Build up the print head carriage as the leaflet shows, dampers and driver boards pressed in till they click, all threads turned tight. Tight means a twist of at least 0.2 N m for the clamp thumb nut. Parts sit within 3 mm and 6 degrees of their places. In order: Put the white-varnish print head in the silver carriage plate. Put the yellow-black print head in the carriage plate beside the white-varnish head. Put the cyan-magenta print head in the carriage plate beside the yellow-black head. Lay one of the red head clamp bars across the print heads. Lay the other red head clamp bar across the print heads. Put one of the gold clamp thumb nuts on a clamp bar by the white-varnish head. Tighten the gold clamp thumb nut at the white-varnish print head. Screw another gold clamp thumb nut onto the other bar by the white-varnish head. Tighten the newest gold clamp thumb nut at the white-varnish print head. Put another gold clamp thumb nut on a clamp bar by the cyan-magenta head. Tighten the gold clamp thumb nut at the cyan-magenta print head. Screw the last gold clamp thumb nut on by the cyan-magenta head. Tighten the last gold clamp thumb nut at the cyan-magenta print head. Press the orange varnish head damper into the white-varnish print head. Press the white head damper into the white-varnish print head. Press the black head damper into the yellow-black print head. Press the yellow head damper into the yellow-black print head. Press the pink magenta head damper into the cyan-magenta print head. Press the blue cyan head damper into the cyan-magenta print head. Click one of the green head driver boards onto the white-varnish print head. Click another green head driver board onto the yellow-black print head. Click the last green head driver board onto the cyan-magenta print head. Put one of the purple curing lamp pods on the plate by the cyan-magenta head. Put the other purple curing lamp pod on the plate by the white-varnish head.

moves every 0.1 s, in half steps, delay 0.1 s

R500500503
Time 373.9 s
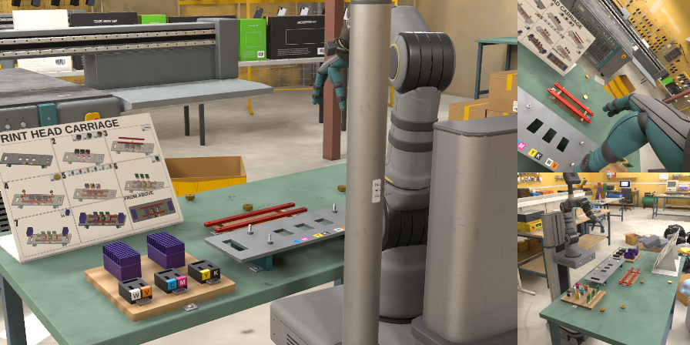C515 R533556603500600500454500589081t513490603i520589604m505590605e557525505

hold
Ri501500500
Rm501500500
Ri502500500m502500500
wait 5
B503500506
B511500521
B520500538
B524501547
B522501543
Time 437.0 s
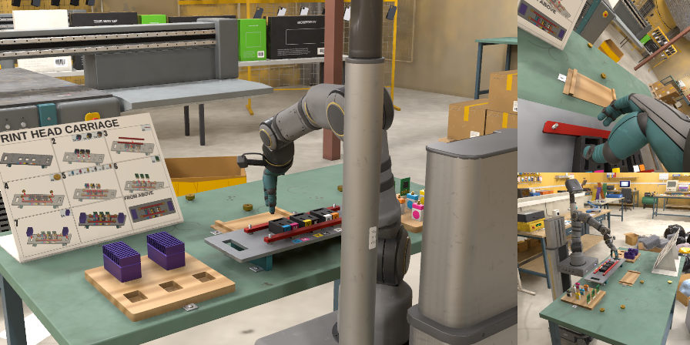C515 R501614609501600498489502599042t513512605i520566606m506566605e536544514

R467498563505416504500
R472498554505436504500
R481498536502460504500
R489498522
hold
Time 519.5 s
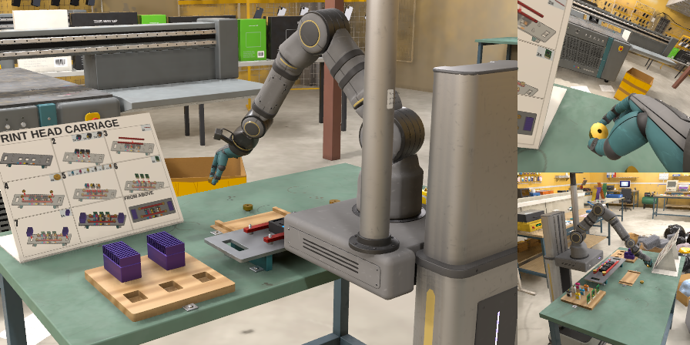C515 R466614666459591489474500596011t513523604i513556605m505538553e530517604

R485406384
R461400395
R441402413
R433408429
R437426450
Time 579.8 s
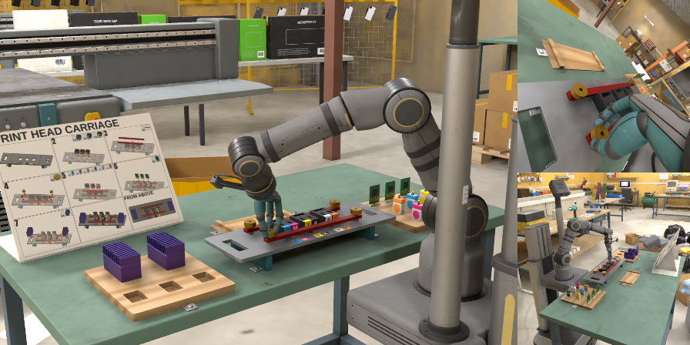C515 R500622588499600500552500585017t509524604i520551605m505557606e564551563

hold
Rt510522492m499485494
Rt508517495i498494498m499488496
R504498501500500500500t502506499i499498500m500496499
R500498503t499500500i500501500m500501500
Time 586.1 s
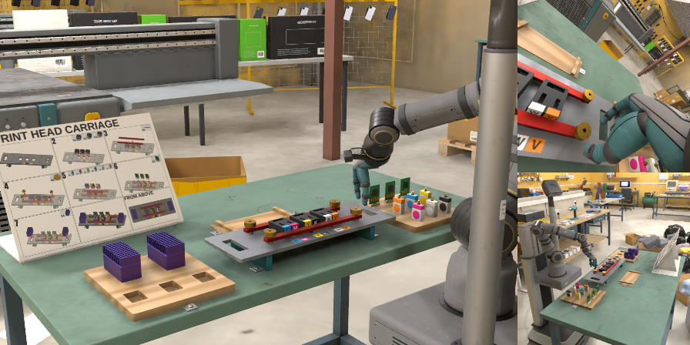C515 R556615626500600499482501598025t513513604i513565605m506537562e628548562

R599504618502454501500e577556541
R599506618503456500500t500499500e574564551
R596514615501460498500e567572558
R589522605501464498500e557574561
R572534584501472498500e543566553
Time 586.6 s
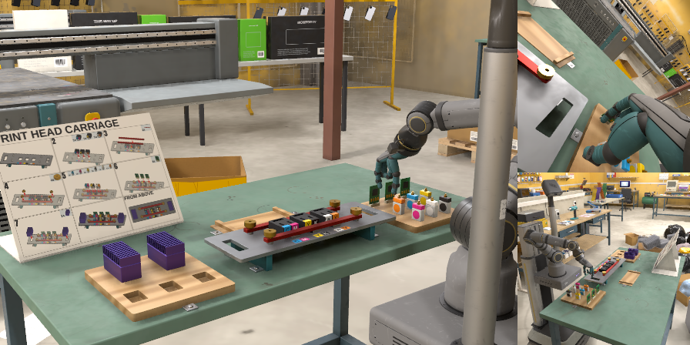C515 R575616649499600499453500588028t513511604i513567605m506537562e643559570

R551540561501480498500
R529538537501488498500
R514528518
hold
hold
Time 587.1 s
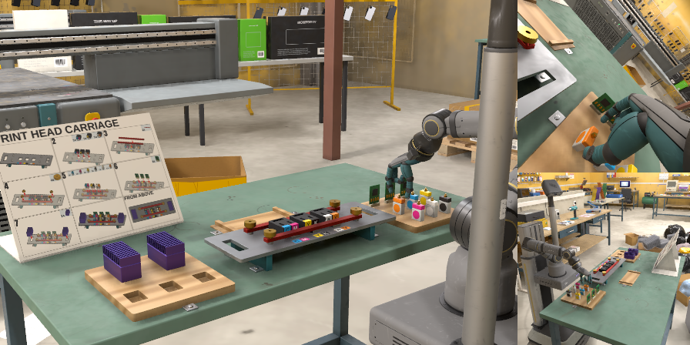C515 R584622658500600499443501582028t513511604i513567605m506537562e649569577

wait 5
R498500499
hold
hold
hold
R500512500500498500500t500503500i500497500
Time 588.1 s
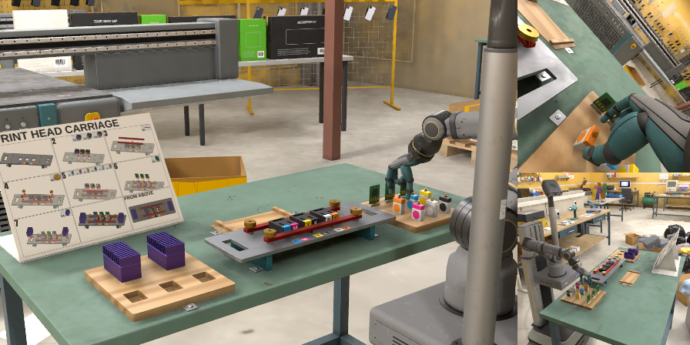C515 R584623658500600500443500582028t513511604i513567605m506537562e649569577

R500524500500496500500t500505500i500495500
R500532500t500505500
R500532500t500505500i500495500
Rt500504500i500495500
Rt500504500i500495500
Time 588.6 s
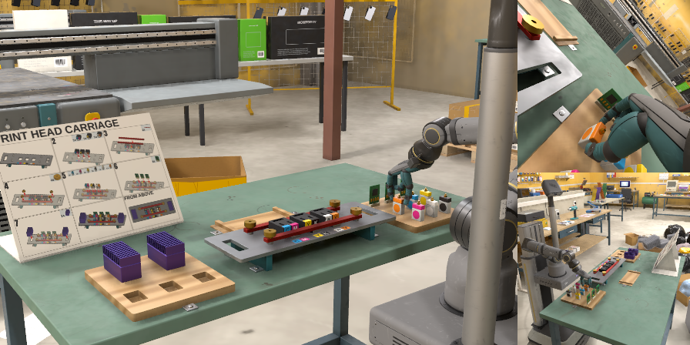C515 R584627658500600500442500581020t513517604i513561605m506537562e650570578

R497504500t500504500i500495500
Rt500504500i499500500
Rt500505499i500494499
Rt501515496i502484495m500499498
Rt502524492i504475491m500500497
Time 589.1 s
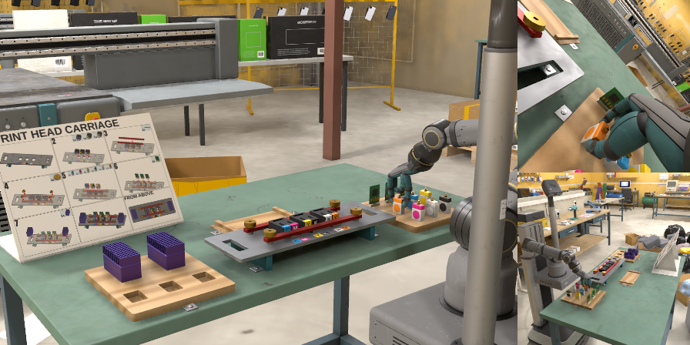C515 R584628658500600500442500581016t513520605i512559606m506537562e650570578

Rt502525491i504474490
R500490500t503526491i505473490m500500497
R498480499m500500497
R492462487i500473489
R485450471m500500497
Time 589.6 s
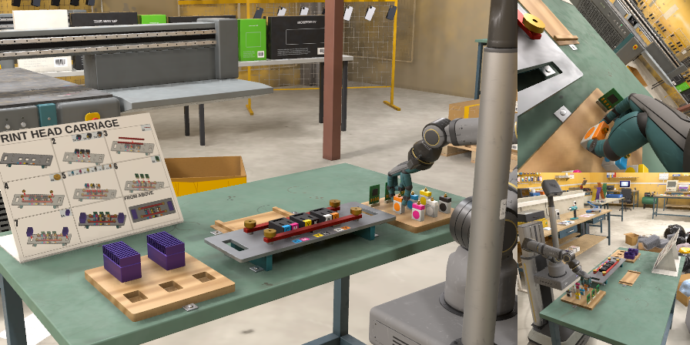C515 R583627658500600500442500581014t513521604i512557605m506537557e649569578

R472446441e500478460
R458448416500500500500e500476447
R448454396i505474489m500500498e500474440
R442458388e498476443
R430462390e491474453
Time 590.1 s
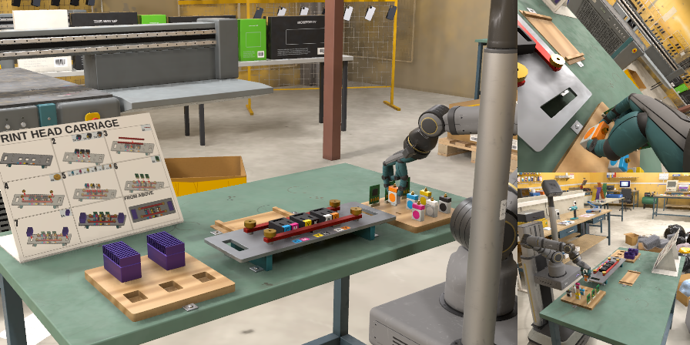C515 R577617644500600500442499581014t513521604i512557605m506537554e649565570

R421462395e481472468
R405462410e466464489
R393460426e448456506
R383462449e430450520
R380466467e414446525
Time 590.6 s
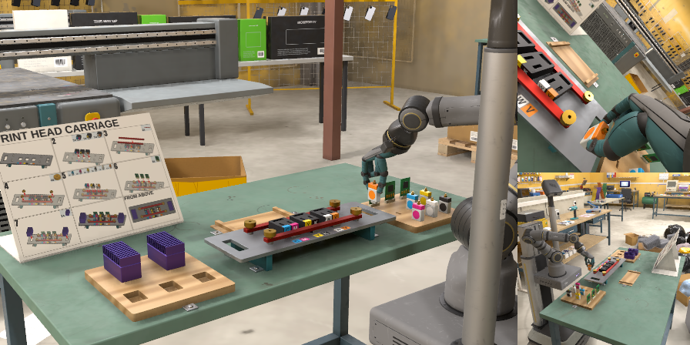C515 R560609626500600500442500582014t513520605i512557605m506537553e645559564

R380478480e405448523
R387494487
R412516494
R441532495
R470534500
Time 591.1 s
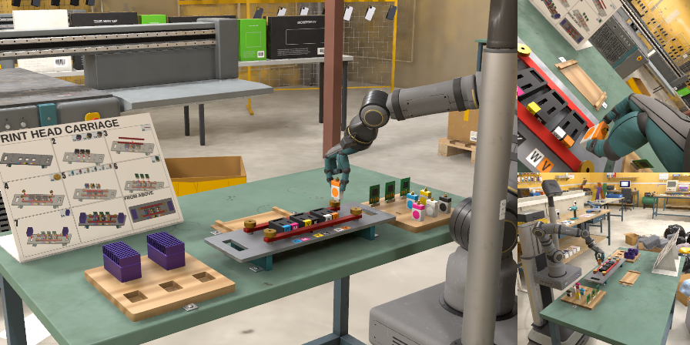C515 R539607622501600500442501581014t513520605i512557605m506537553e627549568

R487528500t501527490m500501499
hold
hold
hold
hold
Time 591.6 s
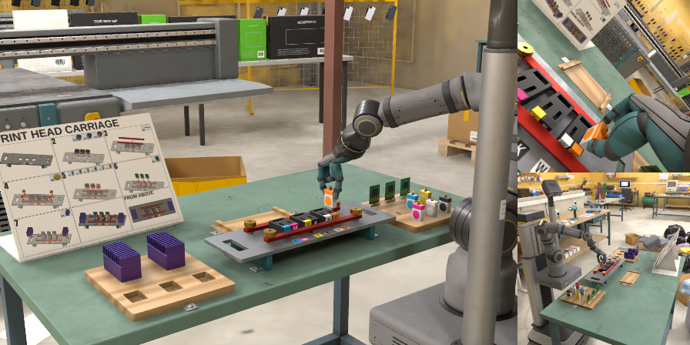C515 R536611622500600500442500581014t512520604i512557605m506538553e621547567

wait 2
R500504503
R500508503
R499510502500502500500
R499510502
R499512502
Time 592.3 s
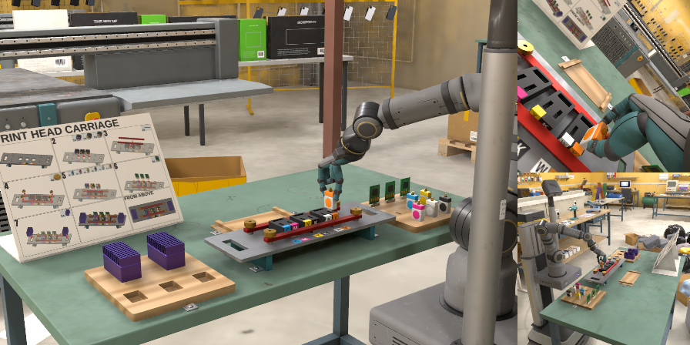C515 R536612622500600500442500582014t512520604i512557605m506538553e621547567

hold
hold
hold
hold
R500502500t503531487i505471487
R500506500t505536484i507466483
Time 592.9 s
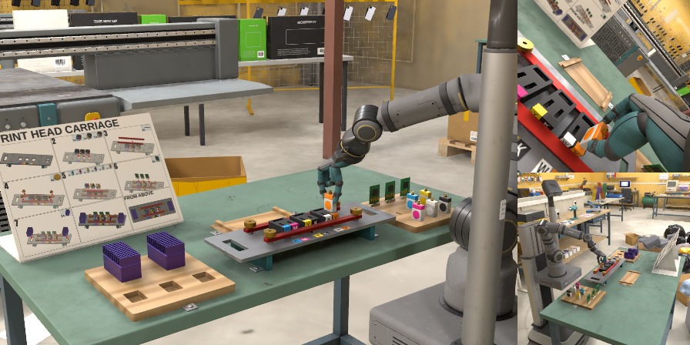C515 R536614622500600500443500582014t512520604i512557605m506538553e620546567

R502510501t505536483i507465482
R502514501
R502516501
R500520503
R500524503
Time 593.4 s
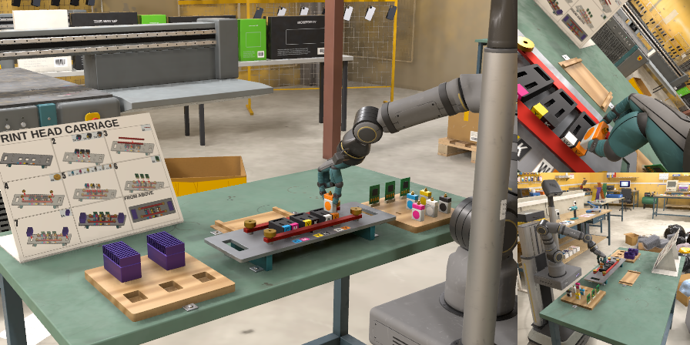C515 R536614622499600500442499582014t512521604i512557605m506538553e620546566

hold
hold
R498502503500500500500
R500500503
hold
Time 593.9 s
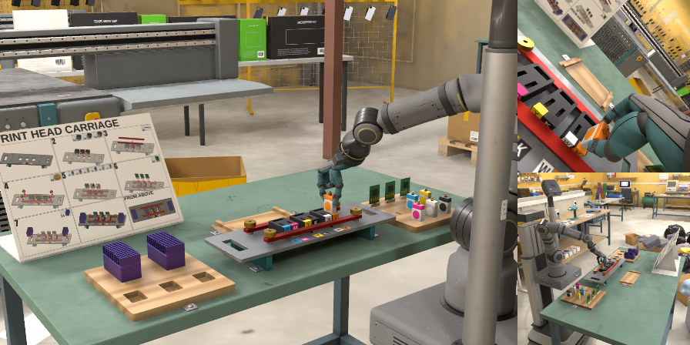C515 R536615622499600501442499582014t512521604i512556605m506538553e619546566

R500504503498500499500
R499504502
hold
R500504500t503529489i505473488
Rt501510498i502490498
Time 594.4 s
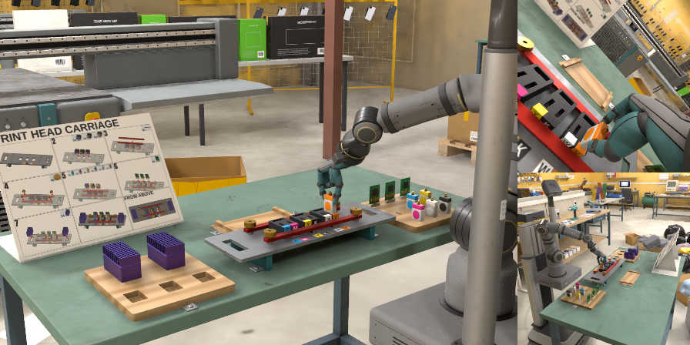C515 R536615622499600500443499582014t512520604i513556605m506538553e619546566

R502502501t500499500i500501500
Rt500499500
Rt500499500i500501500
R502486501t500498500i500502500
R503468502t500494500i500505500m500500501
R520456510t501491500i500511500m500499505
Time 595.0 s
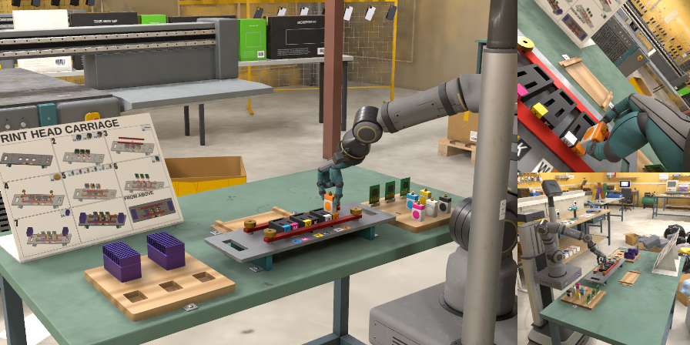C515 R536614622500600500443500582019t512517604i512560605m506538553e620546566

R543456520t501494500i500508500
R573470533i500504500m500500505e570528507
R597486544m499500505e582538504
R616502552e588544499
R623512556m500499503e586548492
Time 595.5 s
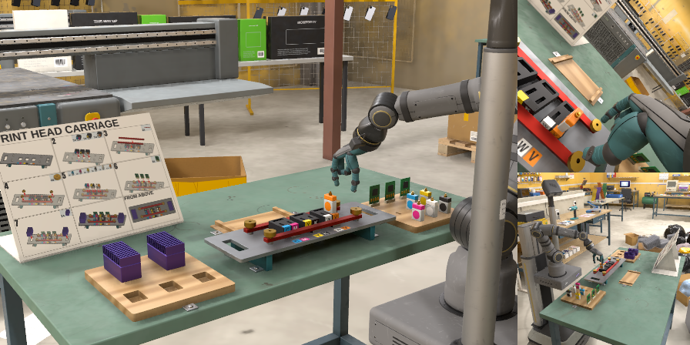C515 R547608627499600500442500582030t513510604i512568605m505537560e630550567

R628518557t500501500m500500502e581552489
R629522558500500497500e574552485
R632524557e568554486
R632524557e561556486
R631524559e555554487
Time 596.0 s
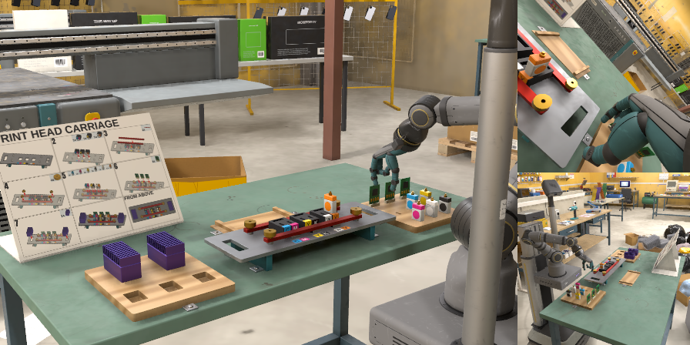C515 R573611638500600500442500582029t513511604i512568605m505537562e646560565

R631528559e550554490
R625532557e543552493
R614538551
R591542539
R564544528
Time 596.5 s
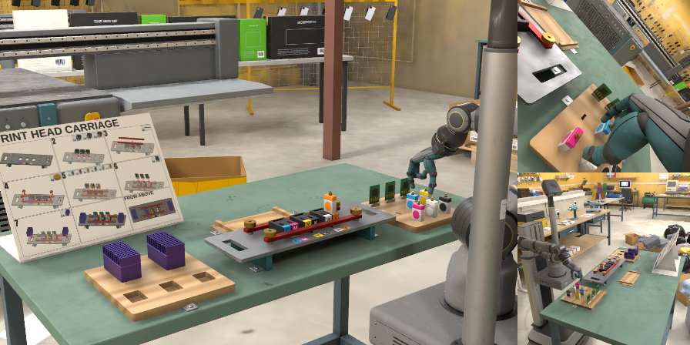C515 R597617649500600500442500582029t513511604i512568605m505537562e656571564

R537538518
R518528509
R506516505
hold
hold
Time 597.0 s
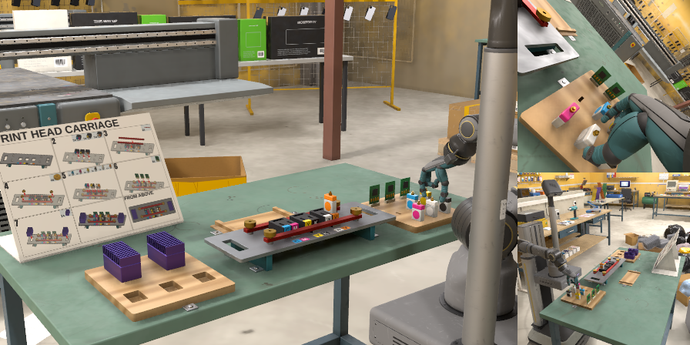C515 R604623652500600500442500582029t513511604i512568605m505537562e658575564

hold
R497500500500498500500
hold
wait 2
R499510502500502500500t500503500i500497500
R499520502500504500500t500505500i500495500
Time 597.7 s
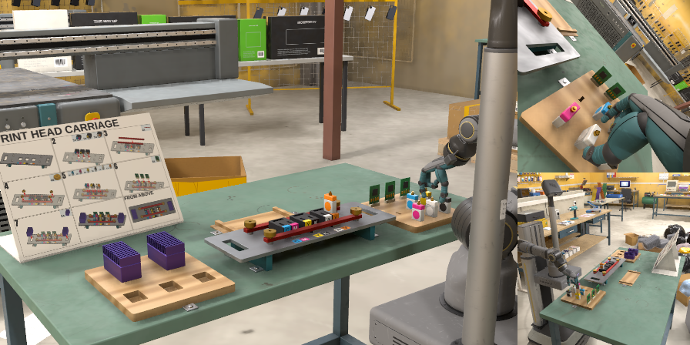C515 R604623652500600500442500581029t513511604i512568605m505537562e658575564

R499528502i500495500
R499528502t500504500i500495500
R499520502t500504500i500495500
Rt500504500i500495500
Rt500504500i500495500
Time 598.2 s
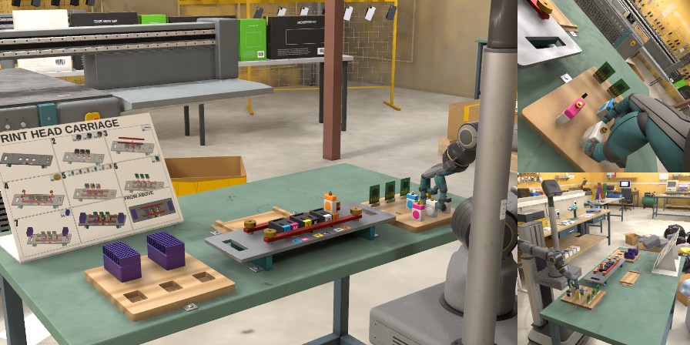C515 R603628652500600500443500582020t513517604i513561605m505537562e658575564

Rt500504500i500494500
Rt500500499i500498500
Rt501510498i502489497m500500499
Rt501520494i503480493m500500497
Rt502527491i504474489
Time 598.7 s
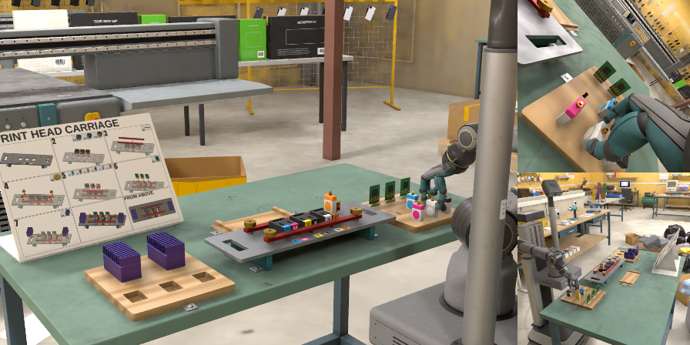C515 R603628652500600500443500582015t513519604i513557605m505537562e658575564

R500490500i504475490m500500497
R500478500t503526491i503474490m500500497
R498456499t504526491e500500497
R496434499i505475490m500500497
R488412496
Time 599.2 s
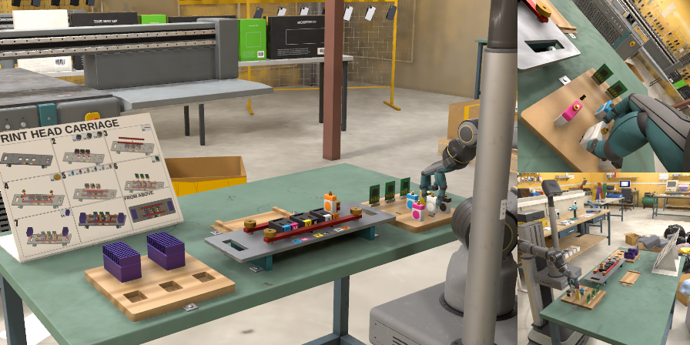C515 R603624652500600500443500582014t512520604i513556605m505537557e658574564

R476400492
R445414476m500500498
R413436462e474462501
R390456450
R378466446m500501498
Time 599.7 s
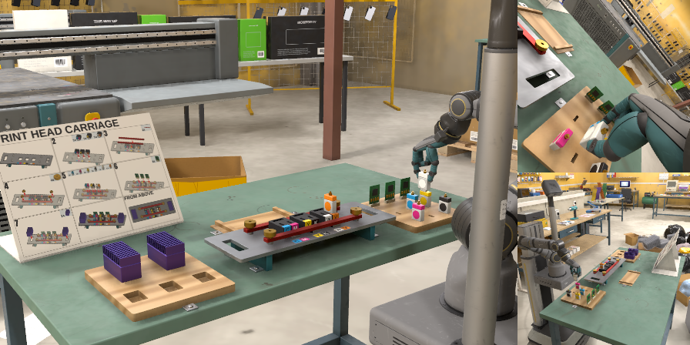C515 R595608648501600500443500582014t513520604i512556605m505537554e655569563

R373470442499498502500
R372472441e452454511
R372474441e448456513
R372474441e442454514
R371472442500498500500e435452513
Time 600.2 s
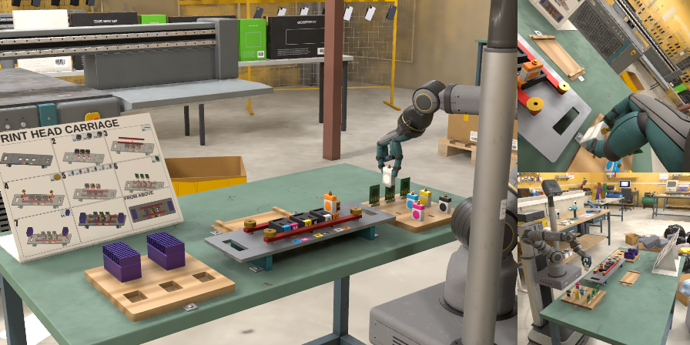C515 R570602637500600500443500582015t513520604i512556605m505538552e646560564

R371472442e428452513
R372472441e422454511
R373474442e417458507
R379482444
R390496450
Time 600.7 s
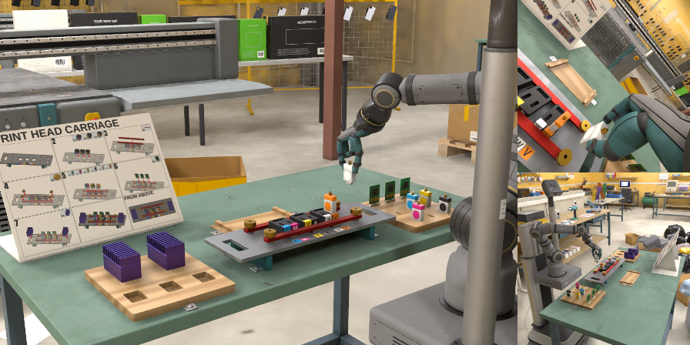C515 R545597625501600500442501582015t513520604i512556605m505538552e632551566

R418530463
R448562476
R476578489
R491574496e478494496
R497556500
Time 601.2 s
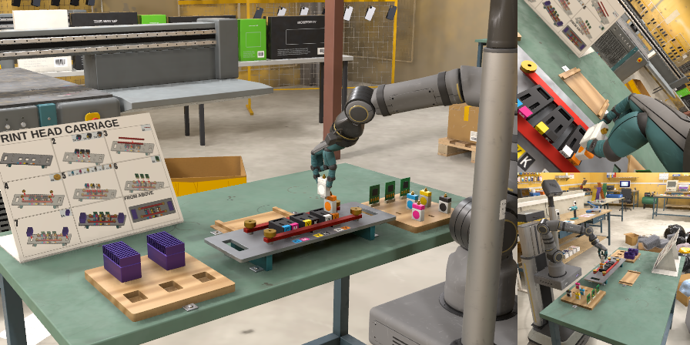C515 R532603619501600500442501582015t513520604i513556605m505538552e618545565

R499536502
hold
R502508501
hold
hold
